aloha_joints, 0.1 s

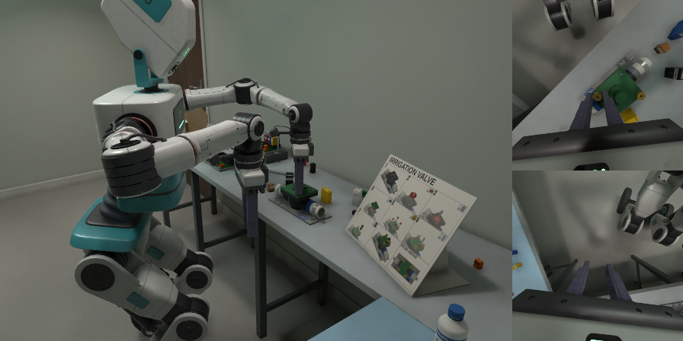R joints 117 74 -110 127 -80 91 -138, 345 -311 147, 0 0 -100, -17 99 0, 39. L joints 97 8 -101 70 -80 83 -123, 520 13 101, 0 0 -100, 7 100 0, 25. Torso joints 200. Base. Camera 324 -1125 616, 4 93 -36, 100 -5 -2
[1.694, 0.136, -1.758, 1.222, -1.397, 1.455, -2.152, 0.20, 2.046, 1.296, -1.914, 2.224, -1.404, 1.585, -2.404, 0.31, 0.200, 0.000, 0.000, 0.000]

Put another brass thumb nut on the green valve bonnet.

[1.702, 0.140, -1.753, 1.227, -1.393, 1.463, -2.152, 0.26, 2.047, 1.297, -1.914, 2.224, -1.404, 1.586, -2.404, 0.31, 0.200, 0.000, 0.000, 0.000]
